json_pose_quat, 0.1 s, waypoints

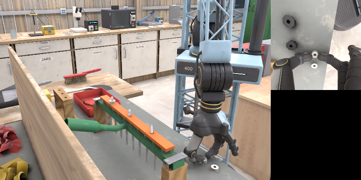R 535 85 10, 0 0 -100, -82 57 0, 14, tips 0 -23 158, 30 108 169, 0 15 160, -30 109 169. Camera 1210 144 495, -85 -38 -36, -40 92 -1
{"arm": {"position": [0.535, 0.085, 0.010], "rotation": [0.001, -0.463, 0.887, 0.001], "gripper": 0.014, "thumb": [0.000, -0.023, 0.158], "index": [0.030, 0.108, 0.169], "middle": [0.000, 0.015, 0.160], "ring": [-0.030, 0.109, 0.169]}}

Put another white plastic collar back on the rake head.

{"arm": {"position": [0.535, 0.086, 0.025], "gripper": 0.000, "thumb": [0.000, -0.018, 0.155], "index": [0.030, 0.099, 0.175], "middle": [0.000, 0.007, 0.156], "ring": [-0.030, 0.098, 0.175]}}
